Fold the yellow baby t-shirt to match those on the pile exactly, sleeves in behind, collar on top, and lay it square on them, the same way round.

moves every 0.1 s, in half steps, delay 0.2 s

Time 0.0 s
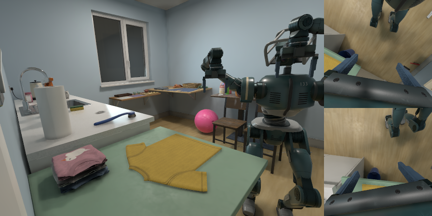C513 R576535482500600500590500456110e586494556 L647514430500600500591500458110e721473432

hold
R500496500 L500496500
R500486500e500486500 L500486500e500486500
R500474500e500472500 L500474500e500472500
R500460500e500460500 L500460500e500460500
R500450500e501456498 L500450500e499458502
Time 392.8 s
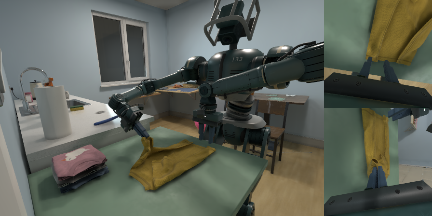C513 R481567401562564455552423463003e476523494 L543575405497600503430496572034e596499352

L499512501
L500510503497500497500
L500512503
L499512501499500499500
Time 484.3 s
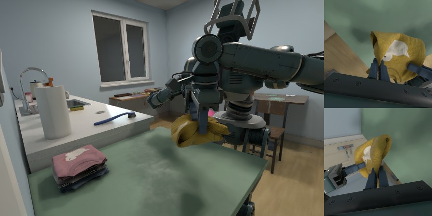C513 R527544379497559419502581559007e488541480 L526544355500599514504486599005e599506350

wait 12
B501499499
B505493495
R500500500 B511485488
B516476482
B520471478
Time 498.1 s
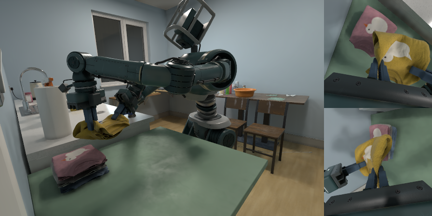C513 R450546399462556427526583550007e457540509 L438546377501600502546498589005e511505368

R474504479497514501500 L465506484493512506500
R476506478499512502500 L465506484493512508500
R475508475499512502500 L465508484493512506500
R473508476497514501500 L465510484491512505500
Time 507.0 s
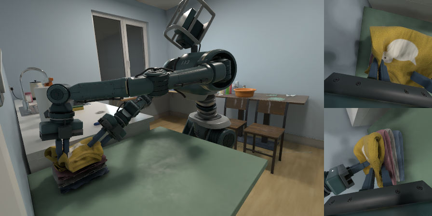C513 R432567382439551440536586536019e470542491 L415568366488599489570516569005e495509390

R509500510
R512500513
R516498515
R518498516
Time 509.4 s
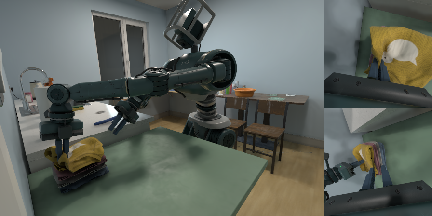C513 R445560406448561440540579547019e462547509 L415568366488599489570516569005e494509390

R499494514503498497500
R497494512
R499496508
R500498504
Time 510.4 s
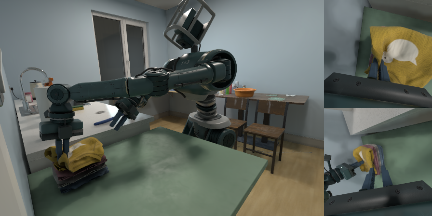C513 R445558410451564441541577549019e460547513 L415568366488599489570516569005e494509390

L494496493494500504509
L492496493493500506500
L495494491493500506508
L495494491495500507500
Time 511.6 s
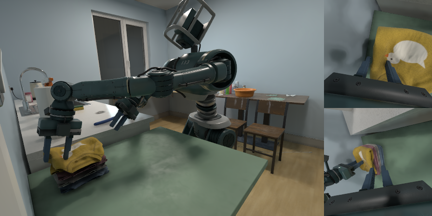C513 R445558410451564441541577549019e460547513 L412565363480596479568529567042e498509384

L499484502
L502478501
L502474501
L504472501
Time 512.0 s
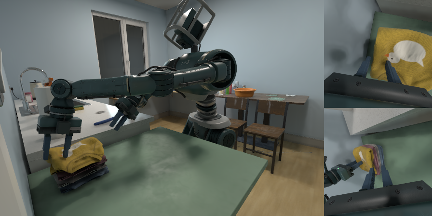C513 R445558410451564441541577549019e460547513 L412563363480596479568529567042e498508384

L503474503
L505474504
L506476502
L508478501503498499500
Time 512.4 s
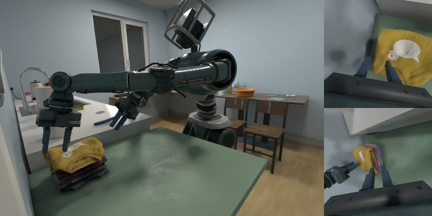C513 R445558410451564441541577549019e460547513 L413558363480596479568529567042e499506382

L511478504
L514476503501498496500
L516476502
L520478504503498499500
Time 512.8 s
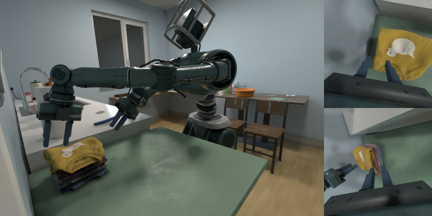C513 R445558410451564441541577549019e460547513 L414553364480596480567528568042e500504380

L522480504503498499500
L523480502
L523482502501498496500
L521484502
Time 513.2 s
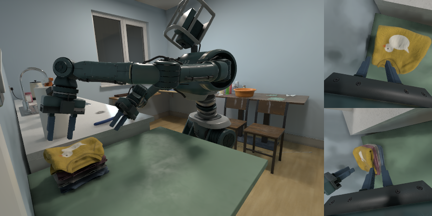C513 R445558410451564441541577549019e460547513 L418548364482596481567526570042e503502376

L518488503
L514492503502500501500
L508496501
hold
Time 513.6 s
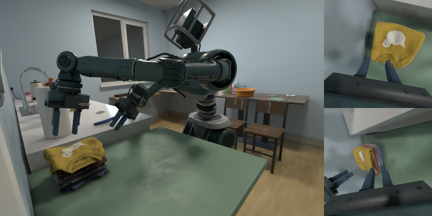C513 R445558410451564441541577549019e460547513 L423545365483597481567525570042e506501373

L500500500501500498500
hold
hold
R499498502503498499540 L504500500500498500518
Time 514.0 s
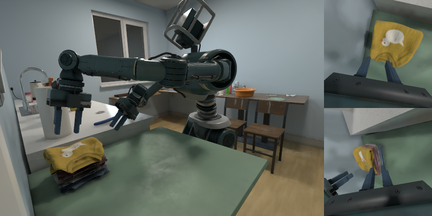C513 R445558410451564441541577549019e460547513 L424544365483597482567524571042e507501372

R500494506 L510500497
R500490511503496499500 L517498494503494499500
R502488516503494499500 L525498491503492497500
R500484522503494497500 L535498488503488497500
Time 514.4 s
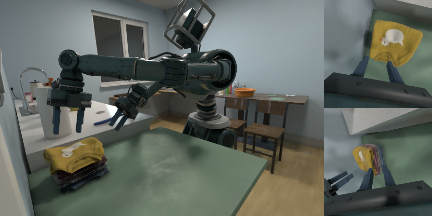C513 R445557411451565441540576551032e460546513 L424544365484597482566524571056e508501371

R501480526506492496500 L544498487506486496500
R500476532509490495500 L552496484509482495500
R501476535509488495500 L556496483509480495500
R501476537507490494500 L560496485507480494500
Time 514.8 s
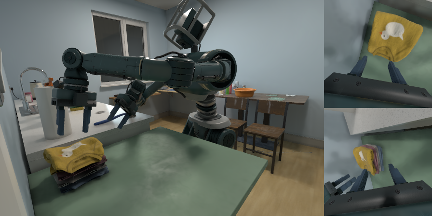C513 R445554415455567441540574554059e458545516 L431544363487598484561521577060e513501367

R501478537509490495500 L560498485507480494500
R498478538509488495500 L560498485509480495500
R498478538509488495500 L559500487509482495500
R498480538509488495500 L559500487508482497500
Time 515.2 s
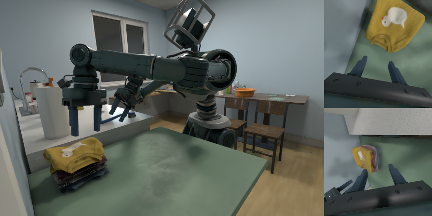C513 R445549422463572442538569561059e454541522 L443543359493599488549514586060e521502361

R498482538509490495500 L558500489508482497500
R498484538509488495500 L560502489507482498500
R495486539510488495500 L559502491507482498500
R495486541510488497500 L561502492508482497500
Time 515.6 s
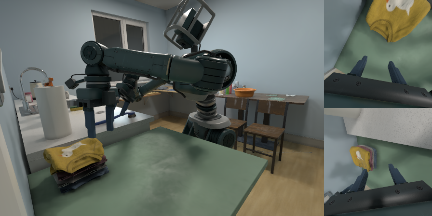C513 R445545430470577443535564569059e452538527 L456543357496600493537508592060e531503356

R495484541510488497500 L561502492508482497500
R493486540510488495500 L562504494507482498500
R493486540510490495500 L562504496507482498500
R492488542510490497500 L562504496508482497500
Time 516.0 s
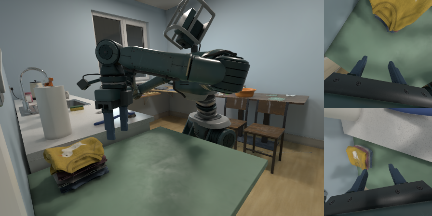C513 R444542439477581446530558576059e450534533 L468543355498600498525503597060e543504352

R492488542508488497500 L562504496508482497500
R491490539509488495500 L559506497507484498500
R491492535508490497500 L552506499505484498500
R493494529507492498500 L543504500505486498500
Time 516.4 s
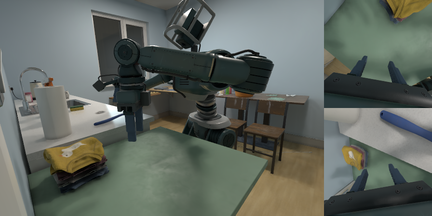C513 R442539447484585450525552581059e449531539 L481544354499600503512498599060e555504349

R496496522507494498500 L532502500505490498500
R496498516 L522502498503494499500
R496498509503498499500 L513502499
L506502500
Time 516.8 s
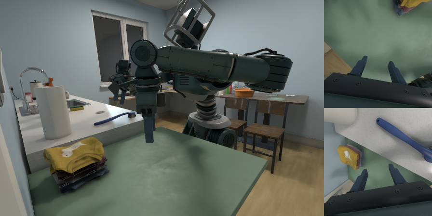C513 R441537454489588454521547585059e448529543 L491545354500600506502494600060e565504349

hold
hold
hold
L497500501500498500512
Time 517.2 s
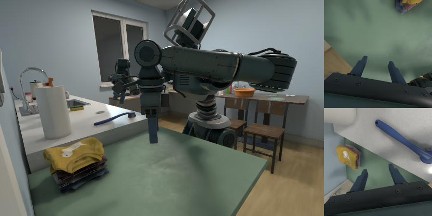C513 R440537455489589455521546586059e448528543 L493545354500600507501493600060e567504349

L491500501
L482498502499494502500
L473498502499492504500
L464498505498490506500
L455498506498488506500
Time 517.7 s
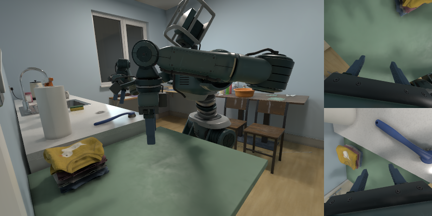C513 R440537455489589455521546586059e448528543 L490545354499600506498494600072e565504349

L446496507496484505500
L437496507495482507500
L434498508494482509500
L434498508494480509500
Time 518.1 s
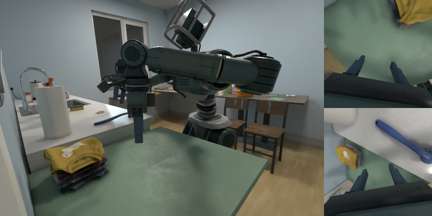C513 R440537455489589455521546586059e448528543 L480544355495600504489496599072e558505349

L434498509495480507500
L434498508495482507500
L434500508494482509500
L435500511494480509500e449494514
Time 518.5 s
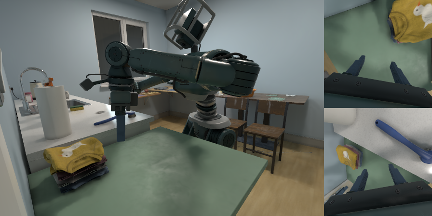C513 R440537455489589455521546586059e448528543 L466544357490599499475498597072e547506351

L435500511496480509500
L434498510496482509500
L435500511495484507500
L435502513494484509500
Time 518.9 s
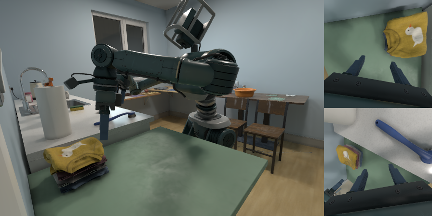C513 R440537455489589455521546586059e448528543 L453544359484599494462499592072e536505354

L434504515494484509500
L434504515494484509500
R500500500 L434504515494484509500
L434506515494484509500
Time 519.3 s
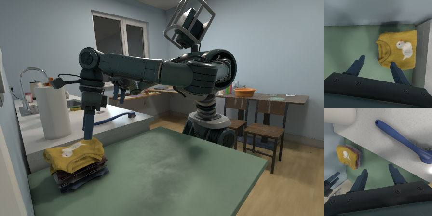C513 R440537455489589455521546586059e448528543 L439545362480597488451500587072e525505359

L437508514494484509500
L437510514497484507500
L439512513497484507500
L442514511494484509500
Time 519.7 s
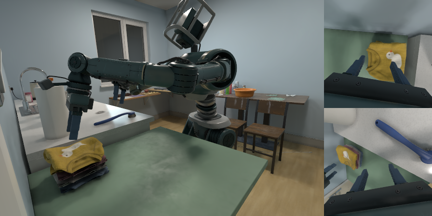C513 R440537455489589455521546586059e448528543 L426546365476596482442501581072e514505366

L451518509495486507500
L461520506496488505500
L469522503497490503500
L478520502497494503500
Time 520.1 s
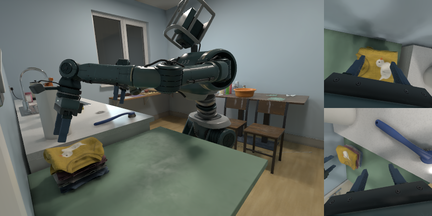C513 R440537455489589455521546586059e448528543 L414549367474594477433500574072e504505375

L484516502
L491510501499498502500
L496504500
hold
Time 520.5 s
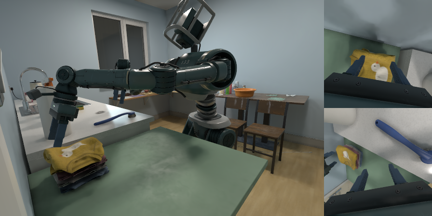C513 R440537455489589455521546586059e448528543 L410553368474593474430500572072e500506381

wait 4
L498502499
L498506499
L497510501
L500512500
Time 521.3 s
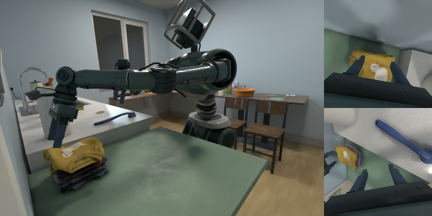C513 R440537455489589455521546586059e448528543 L410553367473593474430500571072e499506382

L500512500
L500512500
L498512499
L498512499
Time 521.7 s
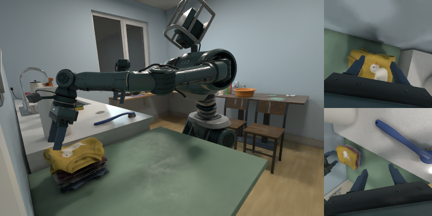C513 R440537455489589455521546586059e448528543 L409556368473593474430500571072e499507382

L498512499
L500512500497500501500
L500512500
L500512500500500500500
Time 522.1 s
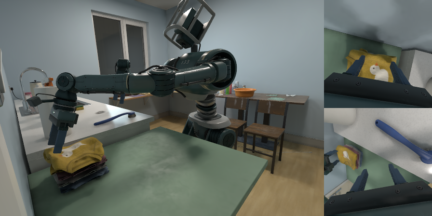C513 R440537455489589455521546586059e448528543 L409558367473593474430500571072e499508383

L500512500
L500512500
L500512500
L500512500
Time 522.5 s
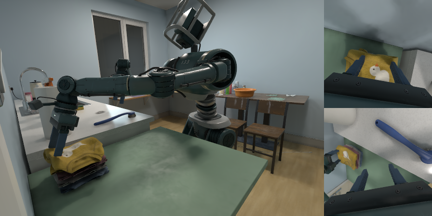C513 R440537455489589455521546586059e448528543 L409561367473593474430500571072e499510383

L500512500
L500512500
L500512500
L500512500
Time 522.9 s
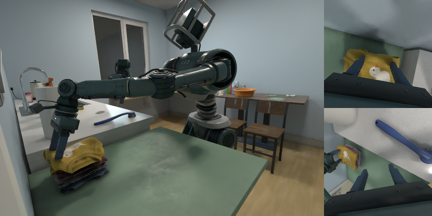C513 R440537455489589455521546586059e448528543 L409563367473593474430500571072e499511383

L500512500
L500512500
L500512500
L500514500
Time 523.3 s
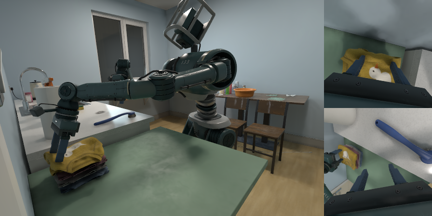C513 R440537455489589455521546586059e448528543 L409566367473593474430500571072e499512383

L500514500
L500512500
L500500500
hold
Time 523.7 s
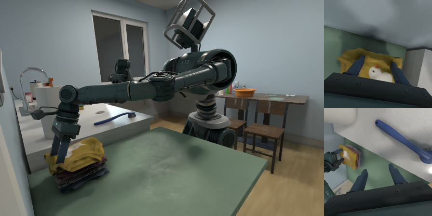C513 R440537455489589455521546586059e448528543 L409568367473593474430500571072e499513383

hold
hold
hold
hold
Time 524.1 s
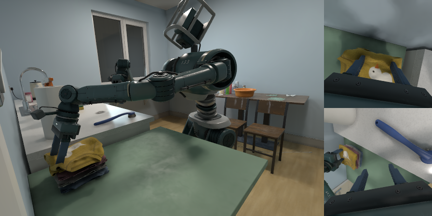C513 R440537455489589455521546586059e448528543 L409568367473593474430500571072e499513383

L500498500
L500496500
L498492499
L498488499
L500482500
L500480500
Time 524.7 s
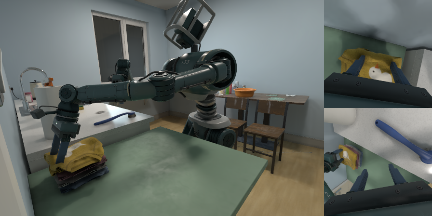C513 R440537455489589455521546586059e448528543 L409567367473593474430500571072e499512383

L500480500
L499480502
L500480500
L500480500
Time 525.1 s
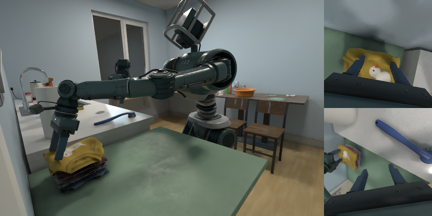C513 R440537455489589455521546586059e448528543 L409563367473593474430500571072e499511383

L502480501
L502480501
L504480500
L504480500
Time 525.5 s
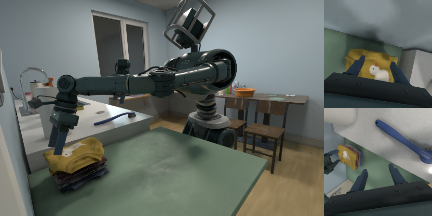C513 R440537455489589455521546586059e448528543 L409559368473593474430500571072e499509382

L504480500
L504482500
L506484500
L504486501
